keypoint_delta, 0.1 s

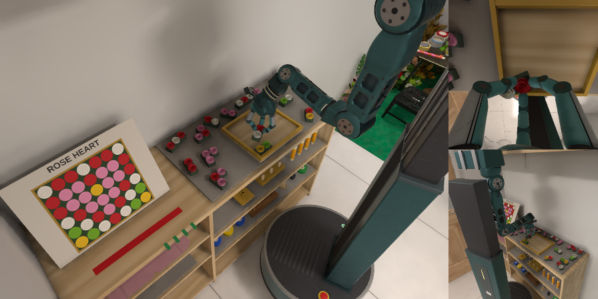R 141 858 862, -4 100 2, 97 3 23, 26, tips 0 -21 152, 17 10 152, -19 11 152. Base. Camera 1731, 0 76 65, 100 0 0

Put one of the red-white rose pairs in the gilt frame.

R518507508521501511493499485t500517492i481490490m521486487 B500500500
